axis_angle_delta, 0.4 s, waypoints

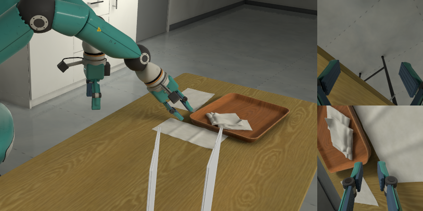R 711 -210 770, 67 9 -74, -73 -10 -67, 26. L 463 -87 756, 0 0 -100, 0 100 0, 96. Camera 267 -1329 1280, 29 88 -38, 96 -28 7

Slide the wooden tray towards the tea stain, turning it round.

right position: 0.1 0.0 -0.4; rotation: 0.59 0.67 -0.45 0.4
left position: 0.0 0.0 0.0
